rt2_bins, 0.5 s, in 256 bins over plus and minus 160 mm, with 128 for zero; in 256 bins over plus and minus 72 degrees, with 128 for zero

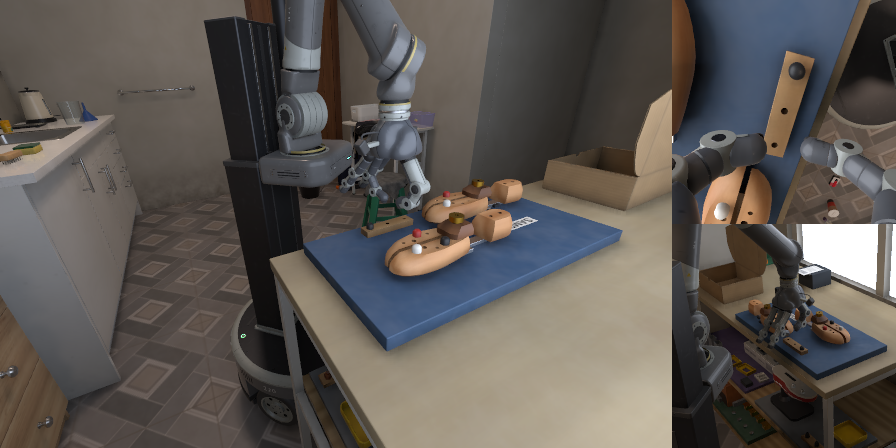R 374 -228 83, 0 1 -100, -87 50 0, 27, tips 0 -27 158, 30 125 157, 0 24 160, -30 122 159. Base. Camera 497 -854 343, -34 83 -43, 93 36 -5

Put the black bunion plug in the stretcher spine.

0 100 97 119 128 128 125 210 128 128 128 128 128 128 128 128 128 128 127 129 128 128 128
